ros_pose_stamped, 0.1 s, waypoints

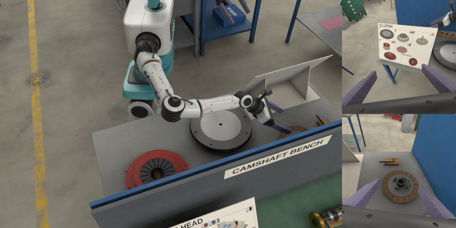R 671 -382 153, 79 10 -61, 13 -99 0, 109. L 482 160 346, 57 -47 -67, -64 -77 0, 128. Base. Camera 296 -1270 1203, -10 65 -75, 99 9 -5
right_pose: {position: {x: 0.6712, y: -0.3818, z: 0.1530}, orientation: {x: -0.894, y: -0.057, z: -0.443, w: 0.029}}
right_gripper: {position: 0.1093}
left_pose: {position: {x: 0.4823, y: 0.1598, z: 0.3457}, orientation: {x: 0.859, y: -0.311, z: 0.383, w: 0.138}}
left_gripper: {position: 0.1280}
base: {forward: 0.0000, left: 0.0000, turn_left: 0.000}

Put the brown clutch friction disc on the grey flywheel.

right_pose: {position: {x: 0.6995, y: -0.3861, z: 0.1270}, orientation: {x: -0.894, y: -0.061, z: -0.444, w: 0.030}}
right_gripper: {position: 0.0753}
left_pose: {position: {x: 0.4828, y: 0.1608, z: 0.3456}, orientation: {x: 0.859, y: -0.309, z: 0.384, w: 0.139}}
base: {forward: -0.0003, left: 0.0001, turn_left: 0.000}
